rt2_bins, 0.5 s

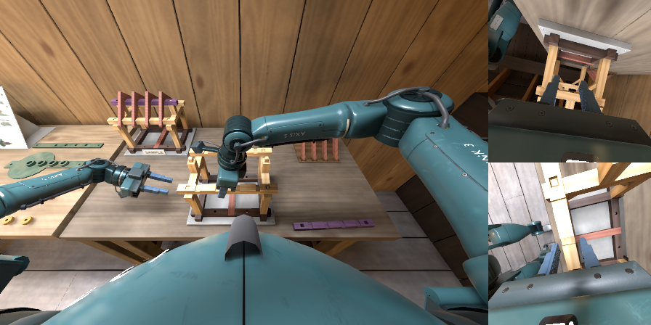R 379 65 204, 0 26 -97, 100 1 0, 38. L 434 275 132, 0 -91 -41, 100 0 0, 38. Base. Head 0 48. Camera 108 0 618, 67 0 -74, 0 -100 0

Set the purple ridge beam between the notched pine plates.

0 127 118 162 127 128 128 166 128 128 128 128 128 128 167 128 128 128 128 128
